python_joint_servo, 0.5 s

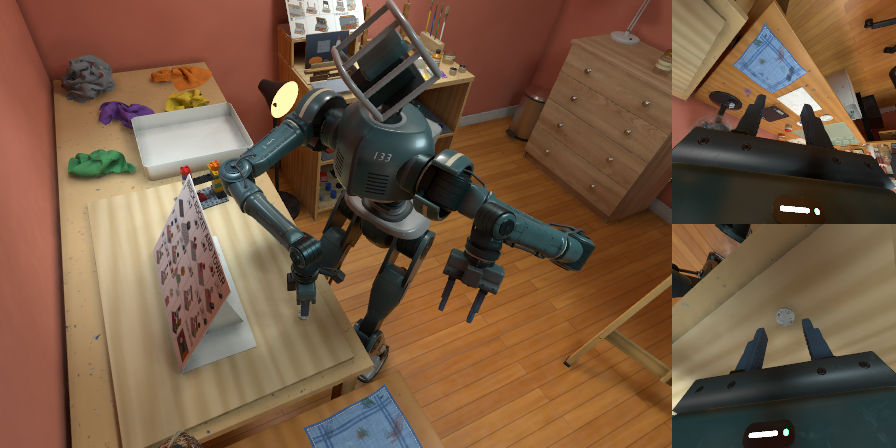R joints 80 3 -92 87 -100 87 -53, 404 68 71, 0 0 -100, 68 74 0, 49. L joints 123 106 -88 139 -91 99 -136, 305 413 283, 46 12 -88, -25 97 0, 50. Torso joints 379. Base. Camera 899 509 1037, -57 -42 -71, -65 76 7
right.servo_j([1.397, 0.059, -1.612, 1.523, -1.738, 1.514, -0.924])
right.gripper.move(0.049)
left.servo_j([2.140, 1.859, -1.534, 2.422, -1.592, 1.735, -2.365])
left.gripper.move(0.050)
torso.move(0.379)
base.move(0.000, 0.000, 0.000)

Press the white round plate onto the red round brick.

right.servo_j([1.382, 0.056, -1.625, 1.511, -1.755, 1.494, -0.933])
